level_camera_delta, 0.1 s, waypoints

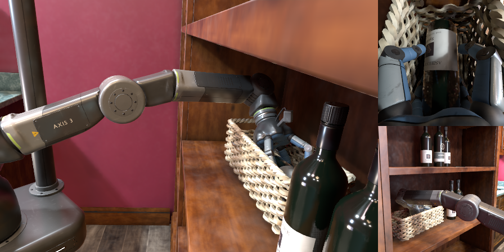R 245 314 562, 20 67 -71, -76 57 32, 87, tips 0 -51 146, 53 2 146, 1 52 147, -51 -1 147. Camera 1287, 2 33 94, 100 -5 0

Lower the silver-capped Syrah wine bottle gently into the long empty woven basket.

R500491501501500499517t500490501i511499501m498512500r486502499
